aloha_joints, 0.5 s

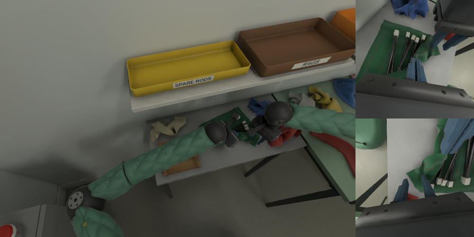R joints 84 51 -81 120 89 -95 -47, 662 -192 35, -1 1 -100, 90 43 -1, 34. L joints 76 34 -78 116 75 -55 8, 703 -103 43, 21 -66 -72, -95 -30 0, 2. Torso joints 452. Base. Camera 417 211 748, 52 -9 -85, -21 -98 -3
[1.322, 0.596, -1.367, 2.017, 1.301, -0.955, 0.146, 0.02, 1.458, 0.895, -1.419, 2.092, 1.545, -1.653, -0.826, 0.31, 0.452, 0.000, 0.000, 0.000]

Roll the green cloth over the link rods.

[1.323, 0.595, -1.367, 2.017, 1.301, -0.955, 0.147, 0.00, 1.460, 0.887, -1.423, 2.092, 1.535, -1.656, -1.064, 0.31, 0.452, 0.000, 0.000, 0.000]
